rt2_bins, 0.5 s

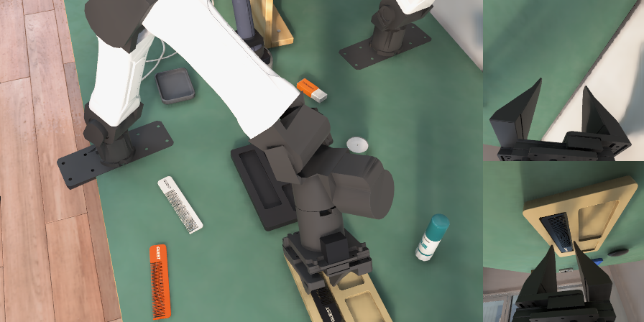R 453 -133 828, 53 -10 -84, 19 98 1, 36. L 397 299 927, 1 1 -100, -4 100 1, 75. Camera 705 -390 1537, -55 29 -78, 48 88 -1

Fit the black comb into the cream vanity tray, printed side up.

0 124 126 131 126 133 128 133 128 128 128 128 128 128 0
